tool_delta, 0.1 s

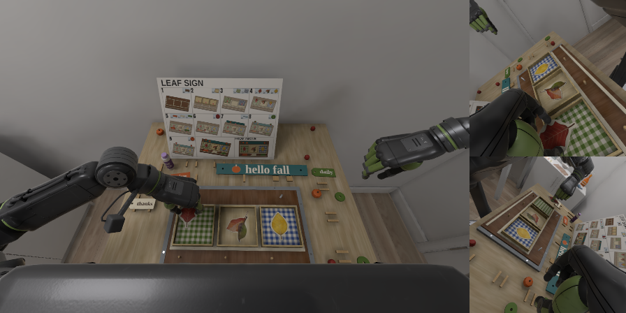R 363 410 218, 0 100 0, -100 0 1, 14, tips 15 26 124, 15 67 125, 6 43 74, -10 40 66, -21 39 59. L -128 497 152, -2 100 -6, -100 -2 0, 26, tips 15 -16 124, 15 -69 125, 6 -45 64, -10 -42 57, -22 -41 52. Base. Head 0 56. Camera 1407, 0 83 56, 100 0 0

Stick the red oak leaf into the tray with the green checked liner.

R500500500500500500501t500500500i500500500m500500500r500500499l501500500 L515491530500500500485t500492499i501508498m500500500r500500500l501501501 B500500500 E501500
